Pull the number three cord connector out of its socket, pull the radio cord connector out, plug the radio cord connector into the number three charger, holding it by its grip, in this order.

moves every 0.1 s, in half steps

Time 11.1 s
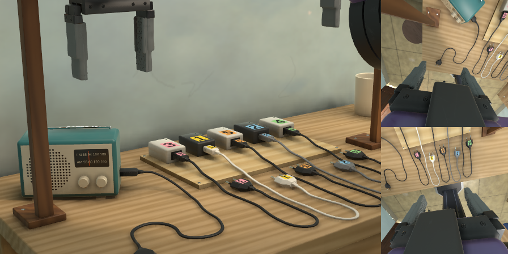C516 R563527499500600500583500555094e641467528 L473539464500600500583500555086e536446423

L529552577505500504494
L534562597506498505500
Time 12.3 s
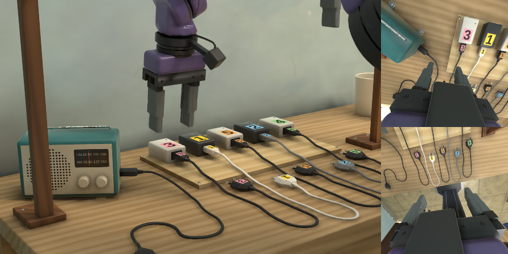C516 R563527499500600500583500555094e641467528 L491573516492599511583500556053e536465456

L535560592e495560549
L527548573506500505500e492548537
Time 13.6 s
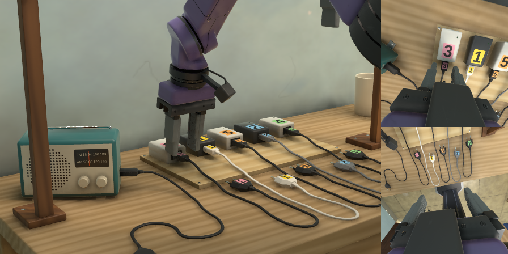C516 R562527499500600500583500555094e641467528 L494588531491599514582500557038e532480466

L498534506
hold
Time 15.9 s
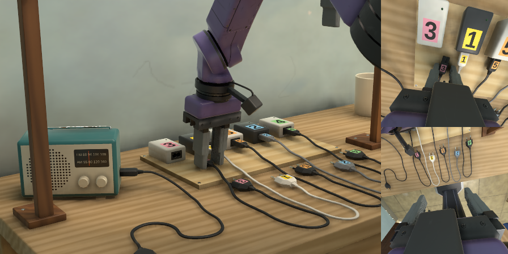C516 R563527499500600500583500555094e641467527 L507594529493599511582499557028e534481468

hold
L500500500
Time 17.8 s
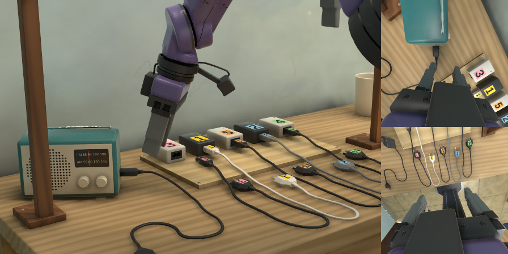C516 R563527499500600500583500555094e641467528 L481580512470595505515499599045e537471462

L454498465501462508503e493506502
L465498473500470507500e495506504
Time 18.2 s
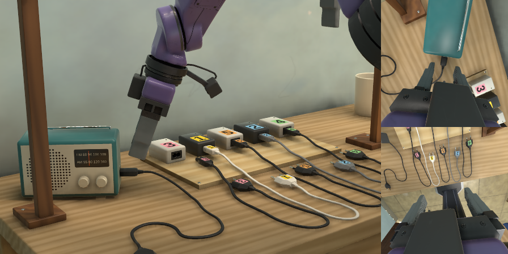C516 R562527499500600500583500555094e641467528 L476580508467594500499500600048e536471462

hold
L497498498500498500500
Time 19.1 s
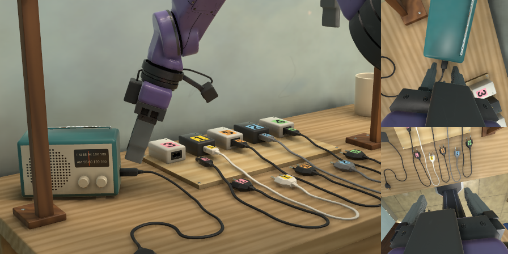C516 R563527499500600500583500555094e641467527 L474583507466594499497500600038e535474463

L487546500
L491538498
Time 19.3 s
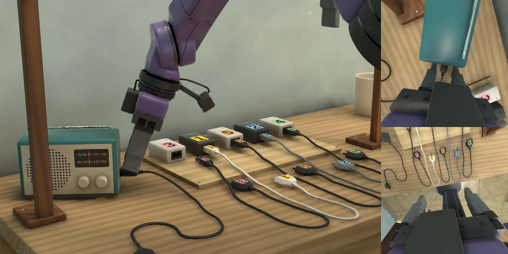C516 R562527499500600500583500555094e641467527 L473587507466594499497500600038e533477465

L496526499
L497514500502500501500
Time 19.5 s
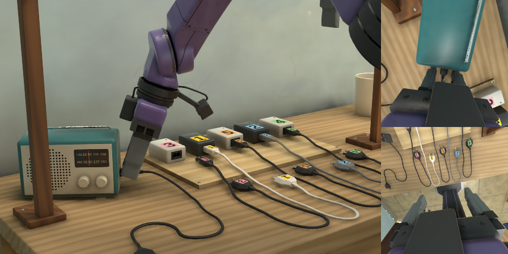C516 R562527499500600500583500555094e641467527 L472590507466594499497500600038e532479466

hold
hold
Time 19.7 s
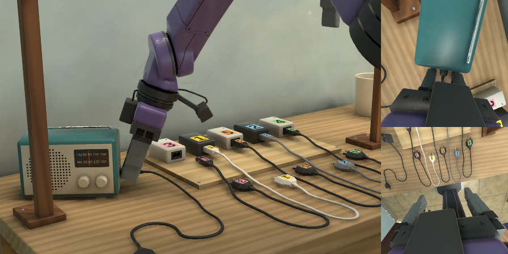C516 R563527499500600500583500555094e641467527 L472591507466594499497500600038e532479466

L501500498500500500462
hold
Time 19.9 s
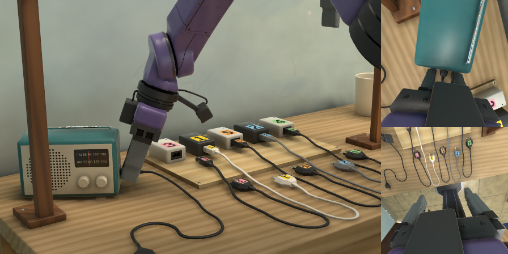C516 R563527499500600500583500555094e641467527 L472591507466594499497500600035e532479466

hold
hold
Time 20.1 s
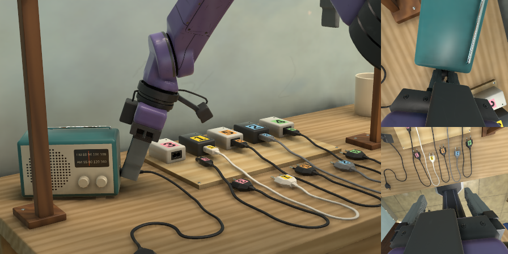C516 R562527499500600500583500555094e641467527 L472591507466594499497500600017e532479466

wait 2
L514498501
L527498501
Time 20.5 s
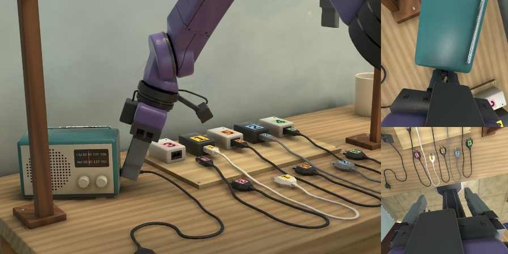C516 R562527499500600500583500555094e641467527 L472591507465594499497500600017e533479466

L540498500e522488501
L554494501498502499500e518482496
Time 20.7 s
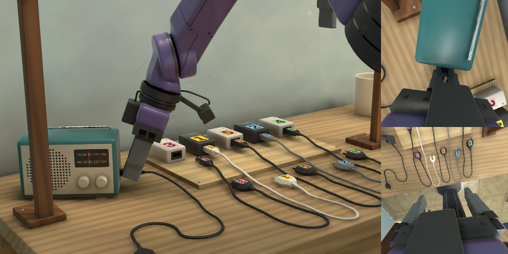C516 R561527499500600500583500555094e641467528 L473591507464593499497500600017e535479466

L563480503500510497500e511468483
L558464507500522497500e506456472
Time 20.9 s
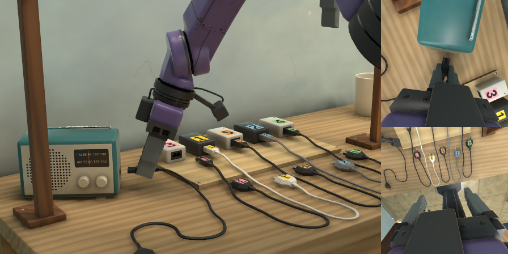C516 R563527499500600500583500555094e641467528 L480589508465594500500500600017e536476466

L540462513500532500500e500458470
L533472520500540500500e498464473
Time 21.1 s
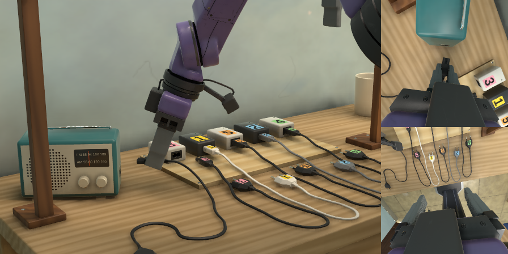C516 R563527499500600500583500555094e642467527 L483586509465594503510500600017e536473463

L531482526500546500500e495476481
L533488530500548500500
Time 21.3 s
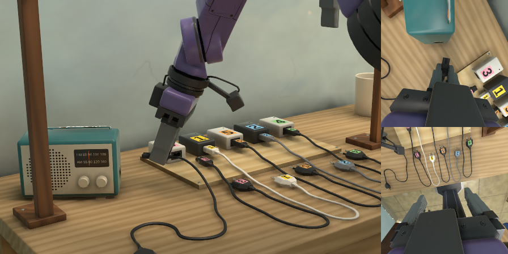C516 R562527499500600500583500555094e641467528 L485585511466594508523500597017e536470461

L533492533500548500500
L533496533500548500500
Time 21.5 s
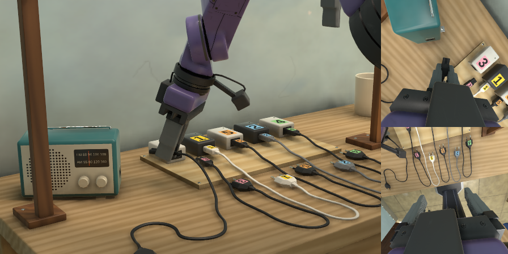C516 R563527499500600500583500555094e641467528 L488584514467594512536500593017e536469460

L533500533500548500500
L533500533500548500500
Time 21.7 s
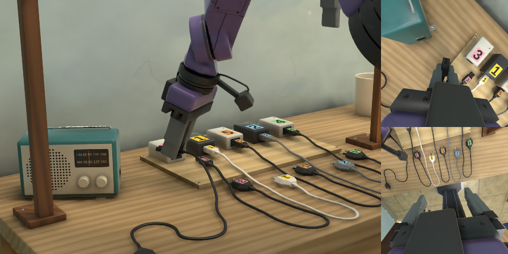C516 R562527499500600500583500555094e641467528 L491584516469594517548500588017e534469459

L533500533500548500500
L533502533501548498500
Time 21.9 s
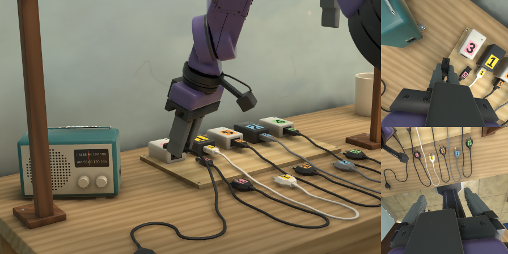C516 R563527499500600500583500555094e641467528 L493584519472594521560500580017e533468459

L531508531501546498500
L529516532500546500500
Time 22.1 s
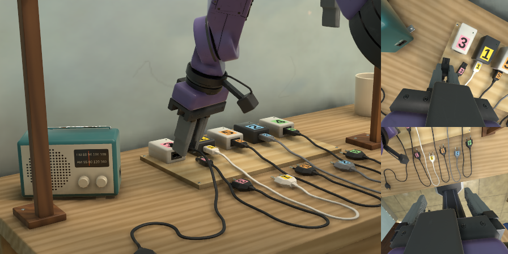C516 R563527499500600500583500555094e641467528 L496585521475594524570500572017e530469458

L519532527500540500500
L511546526500534500500
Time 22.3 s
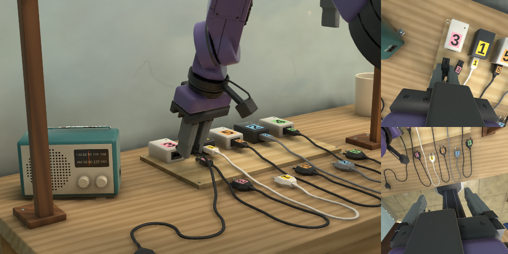C516 R563527499500600500583500555094e641467528 L498587524478594527578500563017e528470458

L500544523500522500500
L491530521
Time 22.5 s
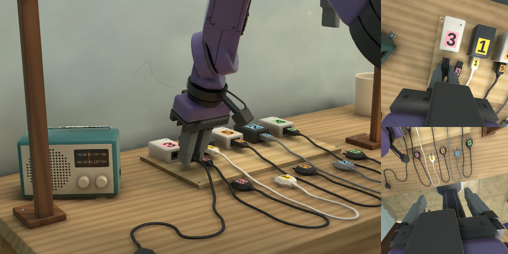C516 R563527499500600500583500555094e641467528 L498591526480594528581500558017e525474460

L491514516
hold
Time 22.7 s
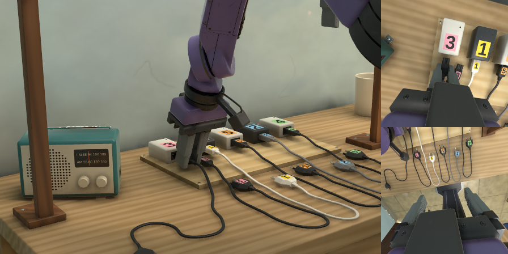C516 R562527499500600500583500555094e641467528 L497592527480594528582500557017e524476460

hold
hold
hold
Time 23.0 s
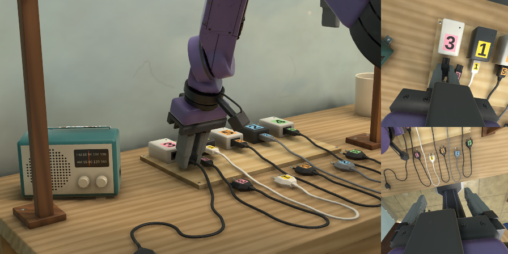C516 R563527499500600500583500555094e641467528 L497592527480594528582500557017e524476461

L496500505
L494500508501502498500
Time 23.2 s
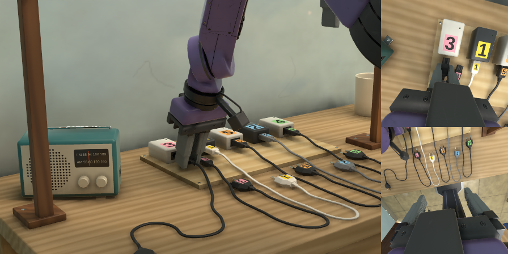C516 R563527499500600500583500555094e641467528 L496592528480594528582500557017e524476461

L493500512
L493500512
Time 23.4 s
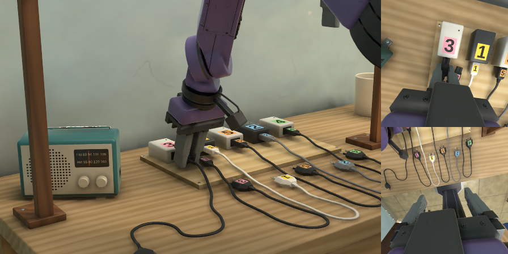C516 R563527499500600500583500555094e641467528 L496592529481594529582500557017e523477460

L490500513500500500500
L489500514
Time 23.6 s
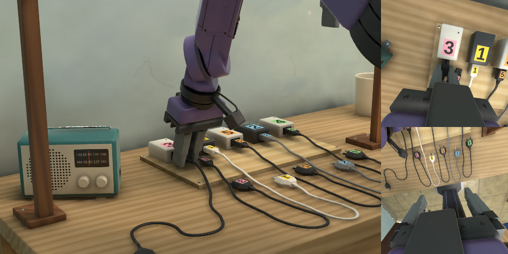C516 R563527499500600500583500555094e641467528 L495592529481594528582500557017e522478460

hold
hold
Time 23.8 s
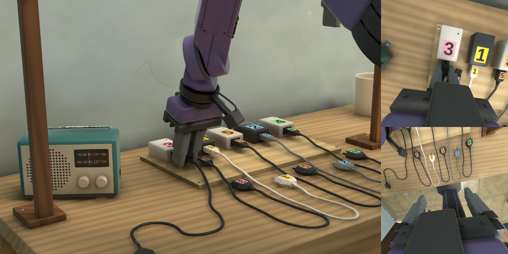C516 R563527498500600500583500555094e641467528 L495592530481594528582500557017e521478461

hold
L495500506
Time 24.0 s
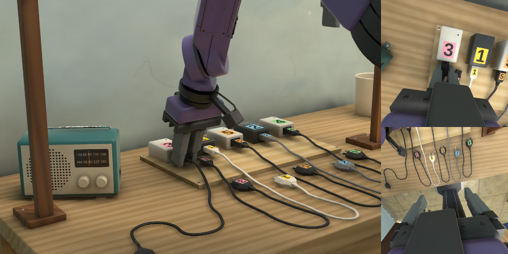C516 R563527499500600500583500555094e641467528 L495592530481594528582500557017e521479461

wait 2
L492500511
L488500516
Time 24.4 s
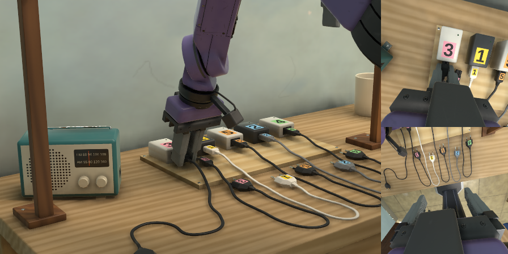C516 R563527499500600500583500555094e641467528 L495592530481594528582500557017e521479461

L486500522
L483500525
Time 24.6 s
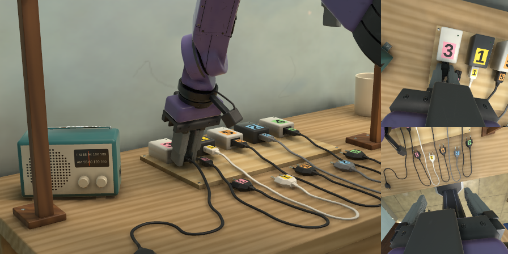C516 R563526498500600500583500555094e641467528 L494592530481594527582500557017e520480461

L483500525
hold
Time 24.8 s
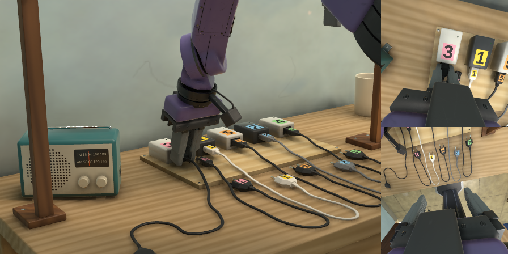C516 R563526498500600501583500555094e641467528 L494592531481594527582500557017e520480461

L490500513
L496500505
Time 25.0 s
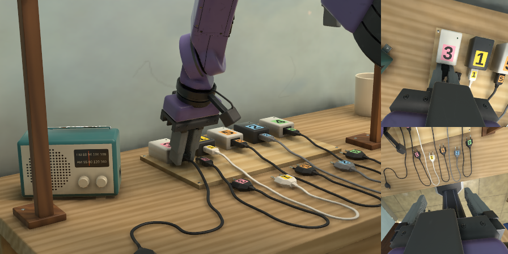C516 R563526498500600500583500555094e641467528 L494592531481594527582500557017e520480461

L500500500
L504500495
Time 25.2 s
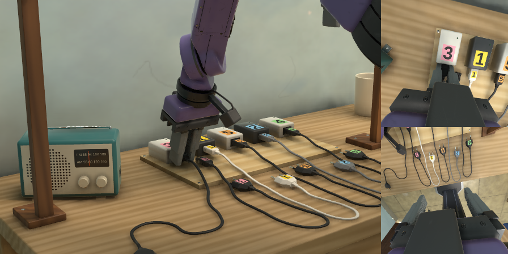C516 R563527499500600500583500555094e641467528 L494592531481594528582500557017e520480461

L505500494
hold
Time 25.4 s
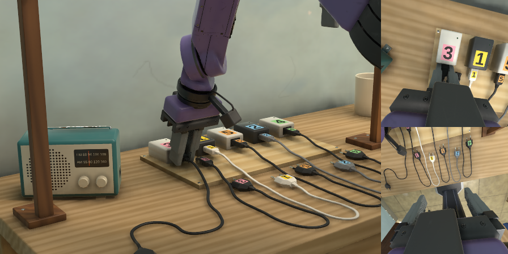C516 R562527499500600500583500555094e641467528 L494592531480594529582500557017e521479461

hold
hold
L505500494498500499512
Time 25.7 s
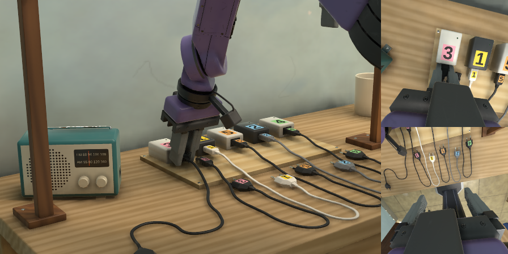C516 R562527499500600500583500555094e641467528 L494592531480594529582500557017e521479461

hold
L504498495
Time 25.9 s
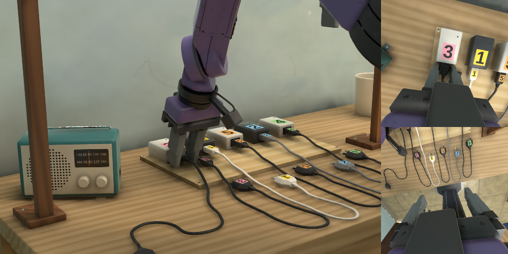C516 R562527499500600500583500555094e641467528 L494592531481594528582500557029e521479461

hold
L500496500
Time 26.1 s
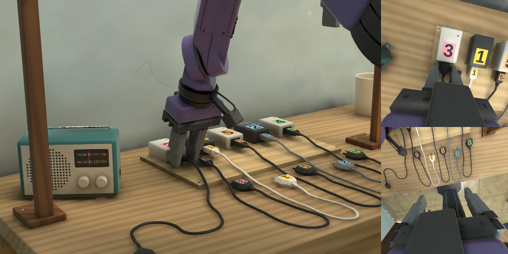C516 R563527499500600500583500555094e641467528 L494592530481594528582500557029e521479461

L502480497
L506456492500500500528
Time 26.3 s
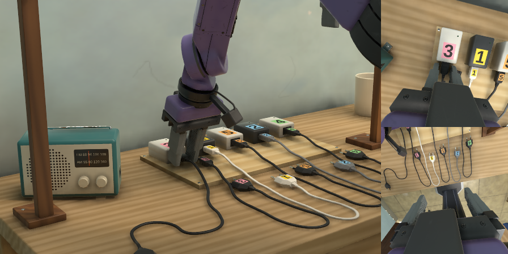C516 R562527499500600500583500555094e641467528 L494592530481594528582500557029e521478460

L512426484
L517404478500500500540
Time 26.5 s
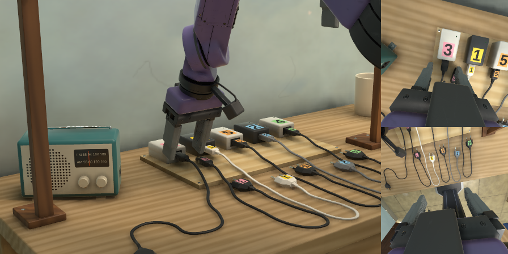C516 R562527499500600500583500555094e641467528 L495586529481594528582500557057e522474458

L519398472500500500528
L518404473500500500513
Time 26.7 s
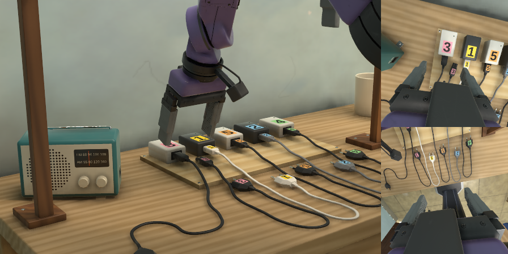C516 R563527499500600500583500555094e641467528 L497578527481594529582500557085e524468454

L514426478
L511450486
